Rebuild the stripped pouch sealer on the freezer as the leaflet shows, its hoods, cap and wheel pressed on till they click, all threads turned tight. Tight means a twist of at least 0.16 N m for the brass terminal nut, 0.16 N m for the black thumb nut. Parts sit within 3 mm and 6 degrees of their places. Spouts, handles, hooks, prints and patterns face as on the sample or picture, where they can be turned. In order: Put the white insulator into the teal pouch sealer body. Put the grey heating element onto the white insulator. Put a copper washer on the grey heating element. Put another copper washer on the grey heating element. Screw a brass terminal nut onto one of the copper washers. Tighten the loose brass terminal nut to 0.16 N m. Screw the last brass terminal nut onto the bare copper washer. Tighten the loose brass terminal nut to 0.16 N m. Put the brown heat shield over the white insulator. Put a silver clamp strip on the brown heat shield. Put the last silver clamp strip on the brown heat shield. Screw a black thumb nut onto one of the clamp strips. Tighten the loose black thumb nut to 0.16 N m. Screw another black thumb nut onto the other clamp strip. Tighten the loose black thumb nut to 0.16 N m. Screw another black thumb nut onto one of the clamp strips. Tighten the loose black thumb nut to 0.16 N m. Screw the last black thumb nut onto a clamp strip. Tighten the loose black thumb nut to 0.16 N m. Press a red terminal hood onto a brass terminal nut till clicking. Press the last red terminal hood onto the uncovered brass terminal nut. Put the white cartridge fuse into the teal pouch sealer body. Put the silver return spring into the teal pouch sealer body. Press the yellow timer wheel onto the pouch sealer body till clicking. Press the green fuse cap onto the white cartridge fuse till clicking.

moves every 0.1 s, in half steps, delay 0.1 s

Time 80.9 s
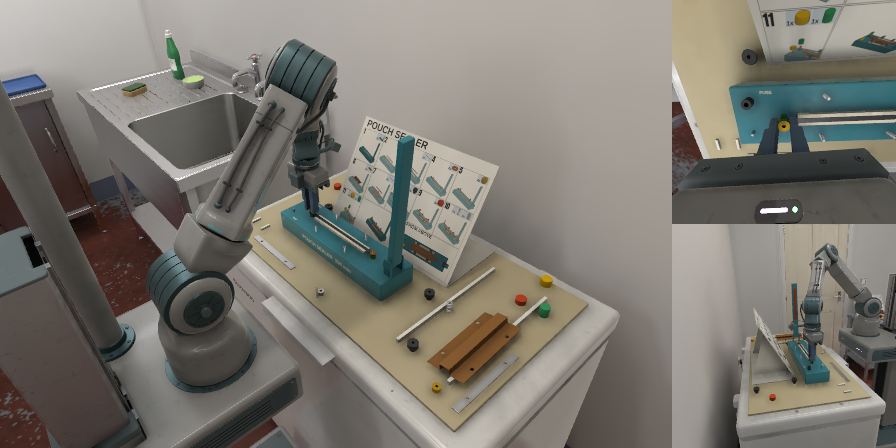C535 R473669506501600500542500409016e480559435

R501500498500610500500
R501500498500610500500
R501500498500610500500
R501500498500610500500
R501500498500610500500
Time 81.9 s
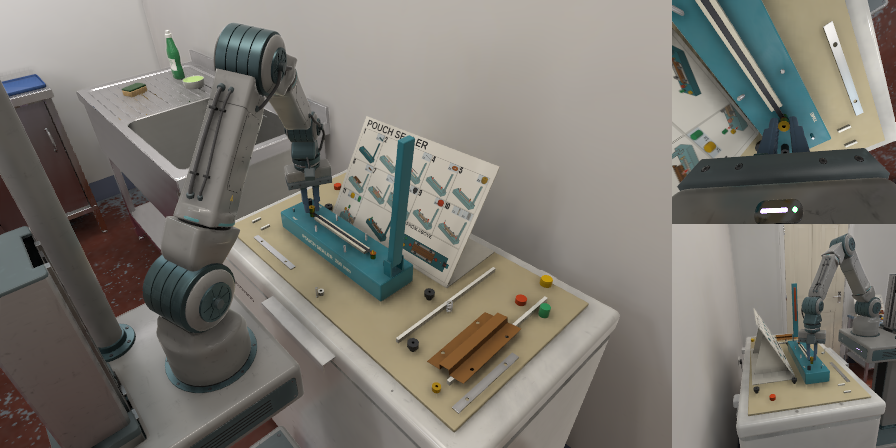C535 R473669506501600501400501506016e460553441

R501500498500610500500
R500500497500610500500
R500500497499610502500
R500500497499610502500
R500500497500608500500
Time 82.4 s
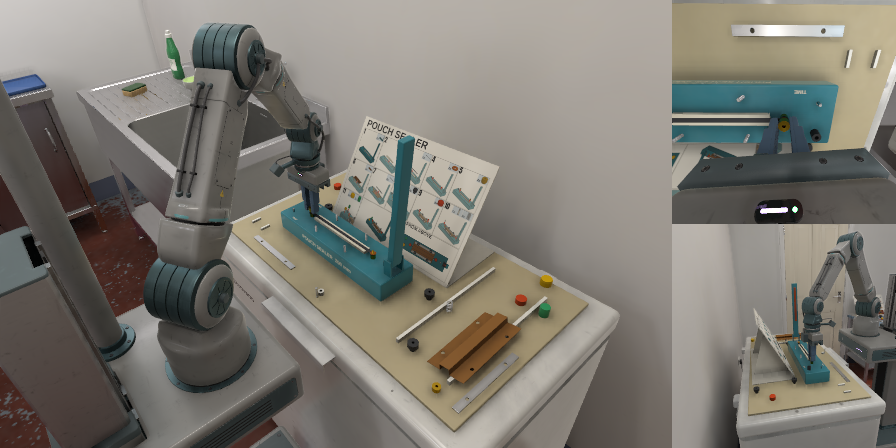C535 R473669506501600500445500584016e451552444

R500500497500608500500
R500500497500610500500
R501500498500610500500
R501500498500610500500
R500500500500610500500
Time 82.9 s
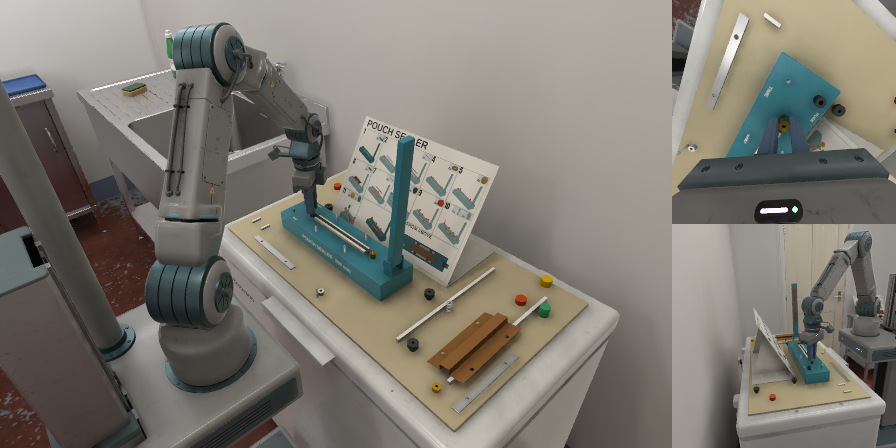C535 R473669506500600500544500590016e443553447

R500500500500608500500
R500500500500608500500
R500500500500610500500
R500500500500586500500
R500500500500540500500
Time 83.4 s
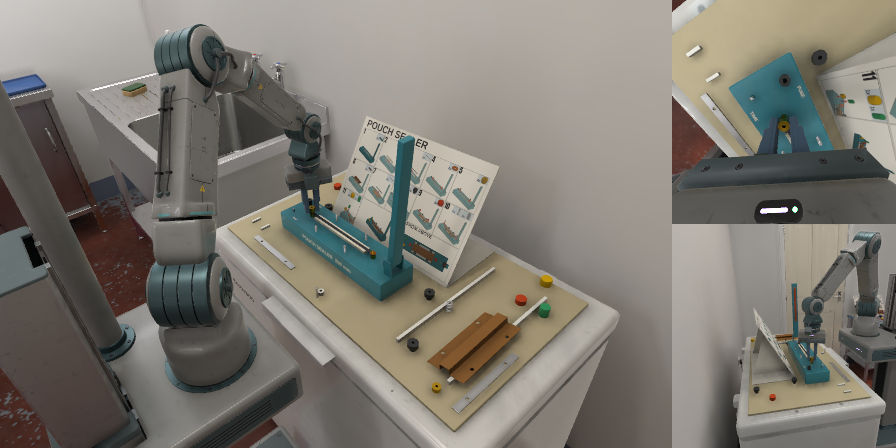C535 R473669506500600500599500516016e434554451

R500500500500510500500
hold
hold
R500500500500500500510
R500500500500500500509
hold
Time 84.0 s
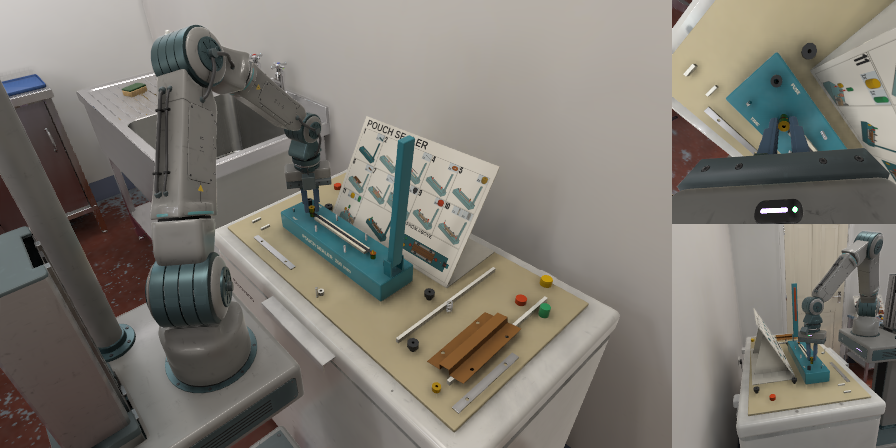C535 R473669506500600500599500511026e434555451

hold
R501498498500474500500
R501498498500430500500
R501500498500400500500
R500500500500392500500
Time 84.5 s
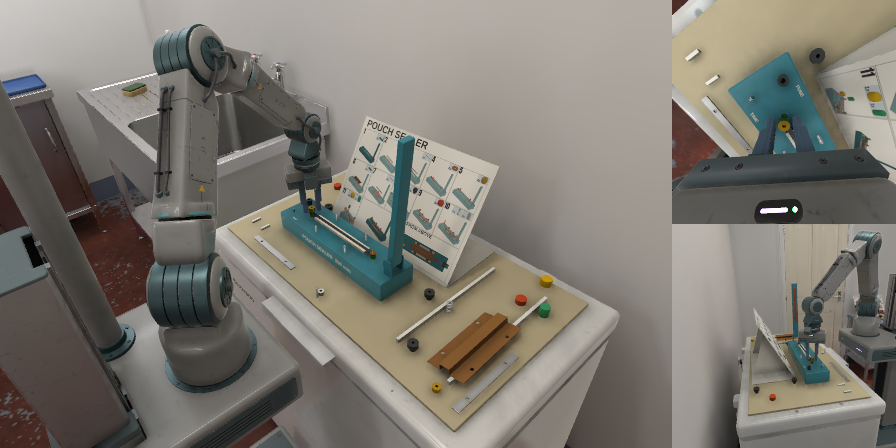C535 R473669506500600500590500544025e438553449

R498500499500390500500
R500500500499390502500
R500498500499390502500
R500498500502390501500
R500500500502390501500
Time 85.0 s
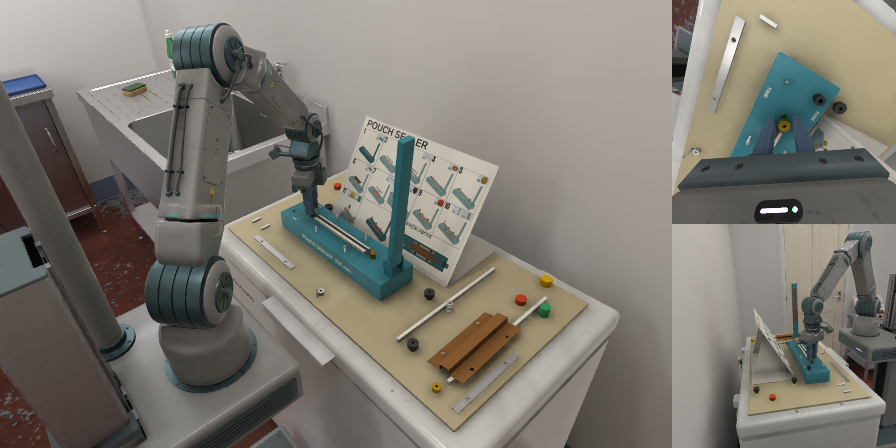C535 R473669506500600500508500600025e447552446

R501500498500390500500
R500500500500390500500
R500500500500390500500
R500500500500390500500
R500500500500390500500
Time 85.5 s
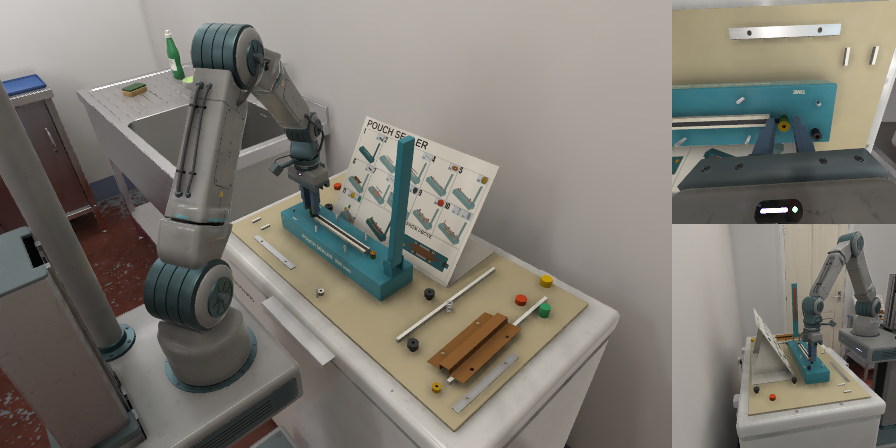C535 R473669506501600500413501549025e455552443

R500500500500390500500
R501500498500390500500
R501500498500390500500
R500500500500390500500
R500500500500390500500
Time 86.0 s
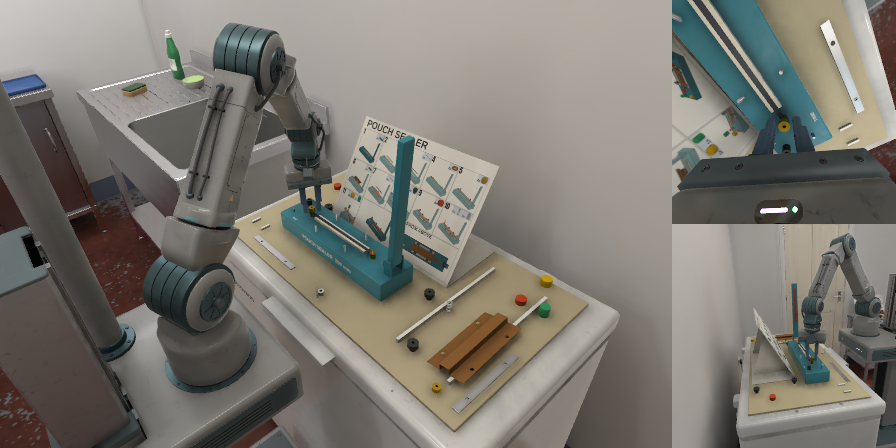C535 R473669506501600500409501460025e464553440

R500500500500390500500
R500500500500414500500
R500500500500458500500
R498500499500490500483
hold
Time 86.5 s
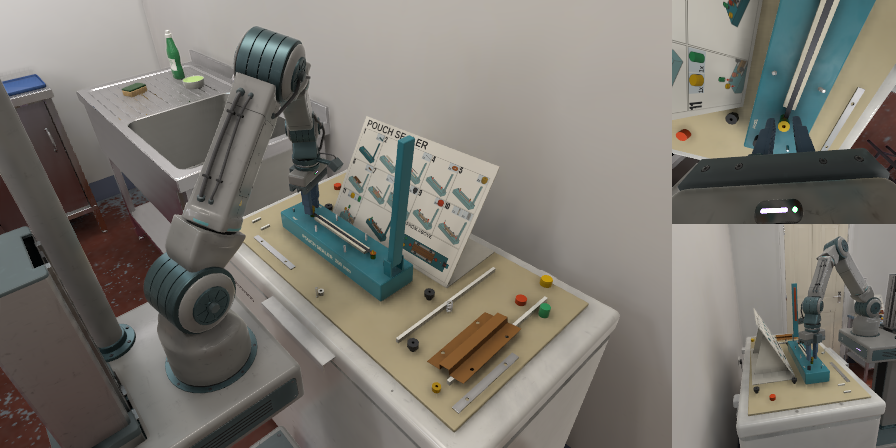C535 R473669506501600500457501410025e470555438

hold
hold
R501500498499526502500
R501500498499570502500
R501500498500600500500
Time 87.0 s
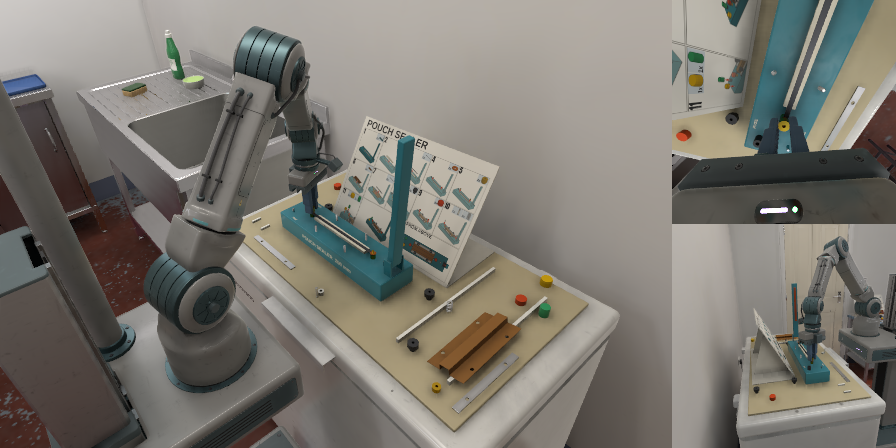C535 R473669506501600500444501417015e468554439

R500500500500610500500
R500500500499612502500
R500500500500612500500
R501500498500612500500
R501500498500612500500
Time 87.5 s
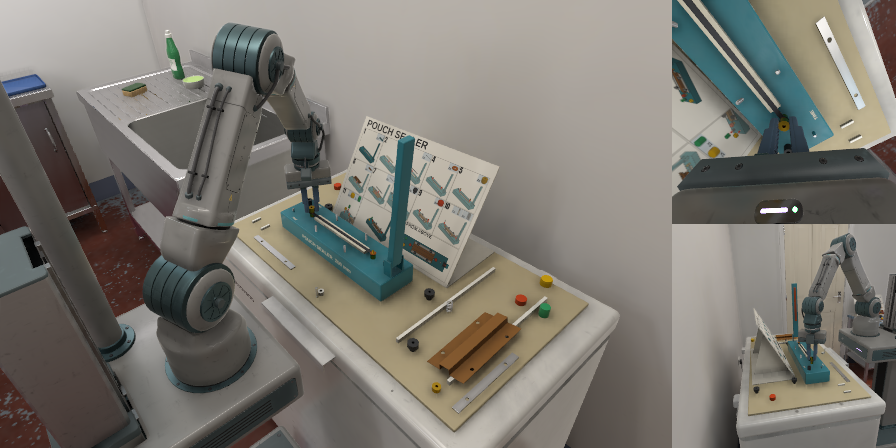C535 R473669506501600500401501516015e458552442

R501500498500610500500
R501500498500610500500
R501500498500586500500
R501500498500542500500
hold
